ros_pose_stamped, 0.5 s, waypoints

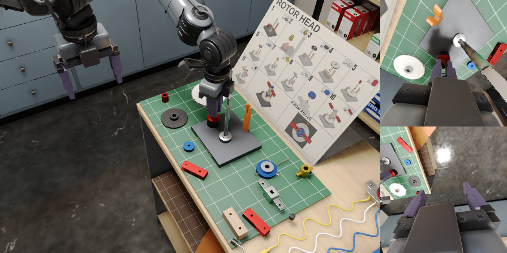R 391 29 1127, 0 0 -100, 0 -100 0, 94. L 419 323 925, 0 0 -100, 50 -87 0, 14. Base. Camera 979 -54 1619, -58 31 -75, 48 88 0
right_pose: {position: {x: 0.3910, y: 0.0294, z: 1.1269}, orientation: {x: 1.000, y: 0.000, z: 0.000, w: 0.000}}
right_gripper: {position: 0.0940}
left_pose: {position: {x: 0.4192, y: 0.3228, z: 0.9253}, orientation: {x: -0.966, y: -0.260, z: -0.002, w: 0.001}}
left_gripper: {position: 0.0138}
base: {forward: 0.0000, left: 0.0000, turn_left: 0.000}

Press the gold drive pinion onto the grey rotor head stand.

right_pose: {position: {x: 0.3910, y: 0.0293, z: 1.1269}, orientation: {x: 1.000, y: 0.000, z: 0.000, w: 0.000}}
left_pose: {position: {x: 0.4189, y: 0.3233, z: 0.9131}, orientation: {x: -0.966, y: -0.260, z: -0.003, w: 0.001}}
left_gripper: {position: 0.0000}
